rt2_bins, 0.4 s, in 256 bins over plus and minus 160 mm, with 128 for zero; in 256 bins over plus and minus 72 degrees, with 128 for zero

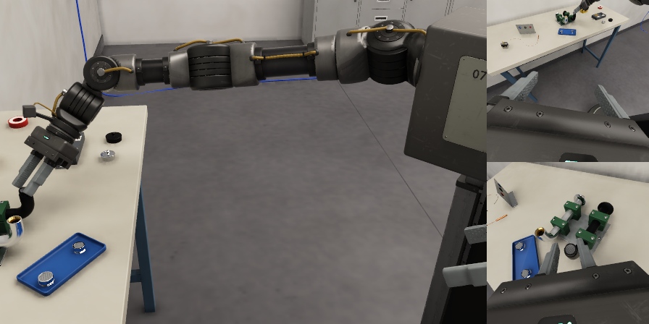R 631 -772 106, 78 -2 -62, -3 -100 0, 34. L 512 55 298, 18 -82 -54, -98 -10 -18, 110. Camera 1054 145 717, -67 -53 -52, -63 78 1

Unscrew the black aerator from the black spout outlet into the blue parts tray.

0 128 128 128 128 128 86 177 128 127 128 128 128 128 0
